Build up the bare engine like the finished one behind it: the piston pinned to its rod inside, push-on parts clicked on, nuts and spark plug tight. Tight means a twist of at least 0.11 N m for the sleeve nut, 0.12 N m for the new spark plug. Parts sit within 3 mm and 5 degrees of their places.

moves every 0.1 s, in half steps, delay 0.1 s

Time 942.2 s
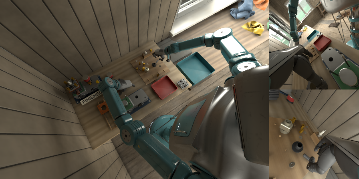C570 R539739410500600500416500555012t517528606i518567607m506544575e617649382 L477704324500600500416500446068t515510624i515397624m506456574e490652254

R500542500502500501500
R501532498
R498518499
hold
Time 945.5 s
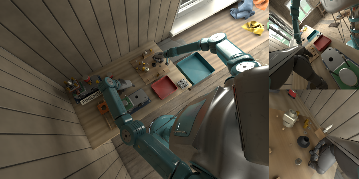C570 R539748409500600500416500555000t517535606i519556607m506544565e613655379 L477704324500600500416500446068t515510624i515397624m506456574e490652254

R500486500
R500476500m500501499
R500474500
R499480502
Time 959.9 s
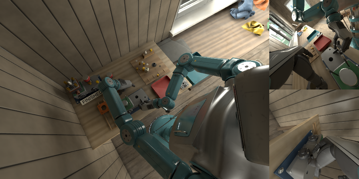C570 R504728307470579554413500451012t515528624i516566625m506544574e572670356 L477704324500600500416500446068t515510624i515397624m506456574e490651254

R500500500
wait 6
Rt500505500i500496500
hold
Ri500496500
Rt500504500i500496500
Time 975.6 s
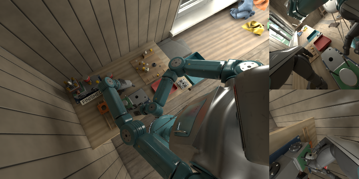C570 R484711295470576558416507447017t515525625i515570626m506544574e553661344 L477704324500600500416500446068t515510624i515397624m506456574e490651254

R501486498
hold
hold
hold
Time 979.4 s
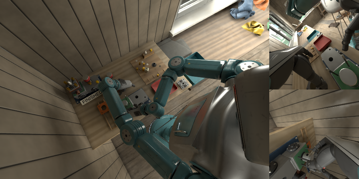C570 R484708294470576558416507447030t515517626i515580627m506544585e553660344 L477704324500600500416500446068t515510624i515397624m506456574e490651254

Ri506515497m500549519
Rm501529503
Rm501514499
hold
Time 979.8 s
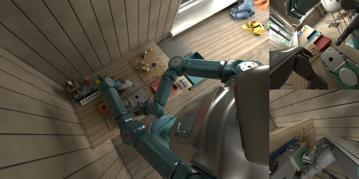C570 R484708294470576558416507447096t515489623i521605624m504601626e553660344 L477704324500600500416500446068t515510624i515397624m506456574e490651254

hold
hold
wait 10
Rt500504501i500496501m500498500 L500482500
Rm500495500 L495464496500498500500
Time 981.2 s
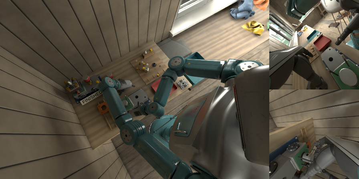C570 R484708294470576558416507447096t515488623i521606624m504606625e553660344 L477704324500600500416500446068t515510624i515397624m506456574e490651254

L476452486500488500500
R500498500 L454456471500476500500
R498484499 L437480460500466500500
R498466499e491478505 L429508454500462500500
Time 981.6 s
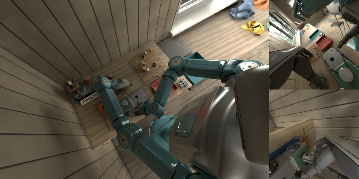C570 R485708294470576558416507447095t515492624i521602625m504602625e553660344 L472695321500600500421500439068t515510624i515397624m506456574e486651249

R500434500e484464510 L428524453500460500500
R499406504498502499500e482454513 L427526454500460500500
R491390521491510498500 L427526454500462500500
R480394541486518499500 L427524454500462500500
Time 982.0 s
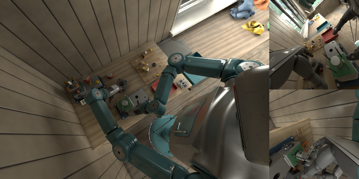C570 R484695295470576558415507447095t515492624i521602625m504602625e550654346 L457698312500600500441500419068t515510624i515397624m506456574e482654237

R468444572474532497500 L427524454500460500500
R459502596466542498500 L428524455500462500500
R456550603463544498500 L440522463500468500500
R458576597464542500500 L456516472500476500500
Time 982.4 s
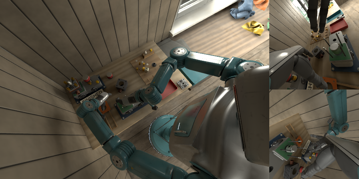C570 R479683308483586548406501465095t515492624i521602625m504602625e552650352 L442704302500600500466500406068t515510624i515397624m506456574e480656230

R460588591467540499500e531536512 L473508483499486502500
R462590590467540499500 L486504492499492502500
R463590591467540499500 L495502496
R464592589469538501500 L498502499
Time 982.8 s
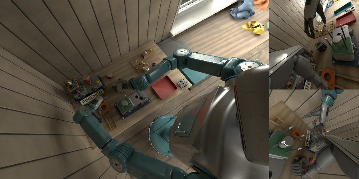C570 R471700326496596528400497495095t515492624i521602625m504602625e558657354 L435706298500600500478500402068t515510624i515397624m506456574e479656228

R468586582472534500500
R471576572473532502500
R479556552480524502500
R485538534487516500500
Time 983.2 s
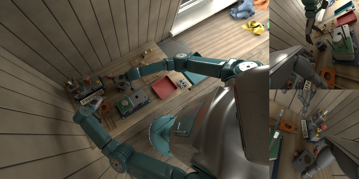C570 R464717343501600507402500521095t515492624i521602625m504602625e559662351 L435706298500600500478500402068t515510624i515397624m506456574e479656228

R491520518494508501500
R495510509497504500500
hold
hold
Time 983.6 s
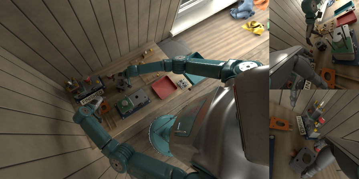C570 R462723348501600500404501529095t515492624i521602625m504602625e557662348 L435706298500600500478500402068t515510624i515397624m506456574e479656228

R498500499
hold
hold
hold
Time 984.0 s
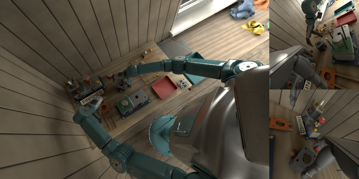C570 R462723348501600500404501529095t515492624i521602625m504602625e556662348 L435706298500600500478500402068t515510624i515397624m506456574e479656228

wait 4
R501512498
R501524498500500503500
R501536498
R501542498
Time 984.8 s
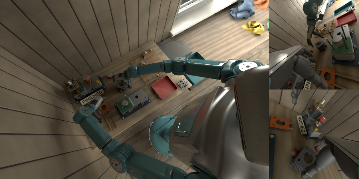C570 R462726348500600500404500529095t515492624i521602625m504602625e557663347 L435706298500600500478500402068t515510624i515397624m506456574e479656228

R501538498
R500530500
R499518502
R498510499
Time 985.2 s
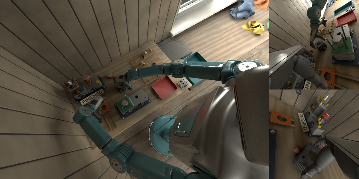C570 R462734348500600500404500529095t515492624i521602625m504602625e556665343 L435706298500600500478500402068t515510624i515397624m506456574e479656228

hold
R502502501
hold
hold
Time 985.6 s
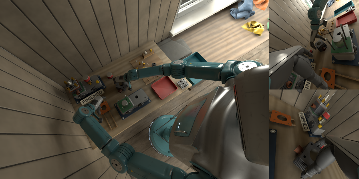C570 R462734348500600500404500529095t515492624i521602625m504602625e555665342 L435706298500600500478500402068t515510624i515397624m506456574e479656228

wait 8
Rt500501500i500499500m500499500
Rt500507500i500494500m500495500
hold
Rt500506500i500495500m500495500
Rt500506500i500495500m500495500
Rt500507500i500495500m500495500
